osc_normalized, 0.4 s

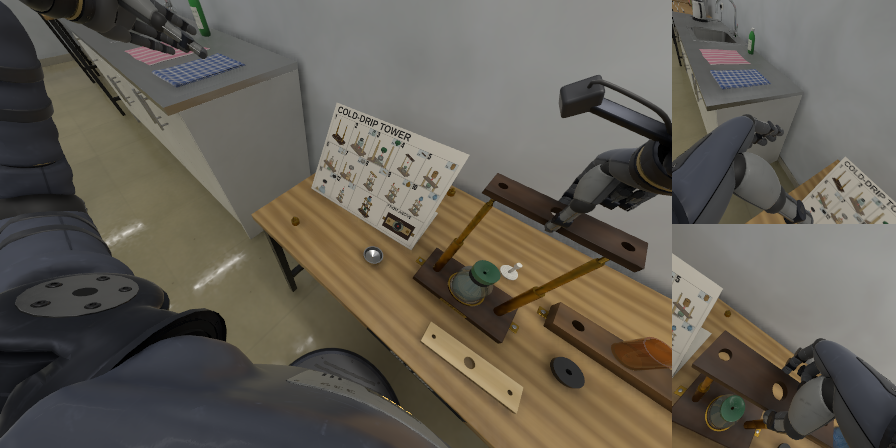R 447 -219 1037, 0 0 -100, 92 -39 0, 33, tips 16 14 124, 16 79 125, 6 45 63, -10 43 56, -22 42 51. L 479 422 1183, 59 -49 -64, -64 -77 0, 96, tips 15 12 123, 21 -106 124, 4 -106 125, -13 -107 122, -28 -104 102. Base. Camera 119 26 1301, 56 21 -80, 35 -94 0

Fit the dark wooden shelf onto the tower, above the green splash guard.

[-0.001, -0.002, -0.109, -0.013, -0.005, 0.000, 0.63, 0.000, 0.000, 0.000, 0.000, 0.000, 0.000, 0.000, 0.000, 0.000, 0.000, 0.000, 0.000, 0.000, 0.000, 0.000, 0.000, 0.000, 0.000, 0.000, 0.000, 0.000, -1.00, 0.000, 0.000, 0.000, 0.000, 0.000, 0.000, 0.000, 0.000, 0.000, 0.000, 0.000, 0.000, 0.000, 0.000, 0.000, 0.000, 0.000, 0.000]
